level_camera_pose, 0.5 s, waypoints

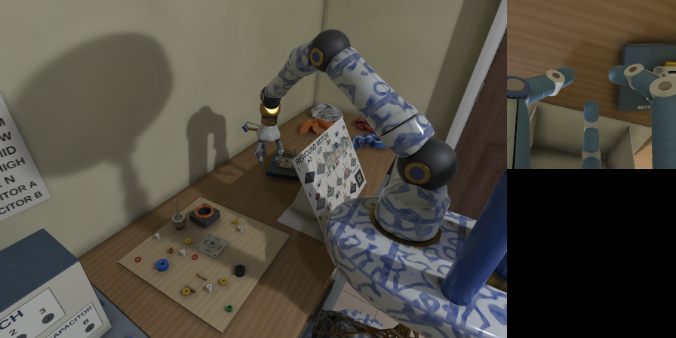R 49 551 963, -4 100 2, 73 1 69, 42, tips 0 -29 146, 25 14 146, -25 14 147. Base. Camera 681, 0 53 85, 100 0 0
R512638491496600502573501569042t500500500i500500500m500500500 B500500500

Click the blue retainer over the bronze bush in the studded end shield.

R483640452497600501573501569041
